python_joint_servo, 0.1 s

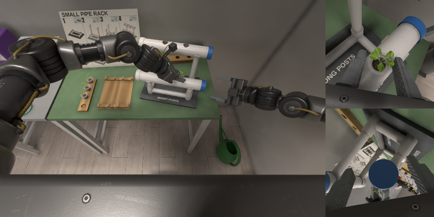R joints 53 63 -87 107 -2 -1 11, 558 -248 127, 60 68 -42, -68 14 -72, 80. L joints 78 15 -92 87 -37 -9 -97, 595 -80 166, 25 -68 -69, -94 -35 0, 41. Torso joints 833. Base. Head 0 59. Camera 118 0 664, 52 0 -85, 0 -100 0
right.servo_j([0.933, 1.100, -1.521, 1.869, -0.033, -0.018, 0.194])
right.gripper.move(0.080)
left.servo_j([1.368, 0.261, -1.610, 1.517, -0.649, -0.160, -1.686])
left.gripper.move(0.041)
torso.move(0.833)
base.move(0.000, 0.000, 0.000)
head.move(0.001, 1.023)

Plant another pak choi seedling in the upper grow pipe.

right.servo_j([0.932, 1.100, -1.521, 1.871, -0.032, -0.019, 0.194])
left.servo_j([1.394, 0.274, -1.595, 1.549, -0.676, -0.160, -1.656])
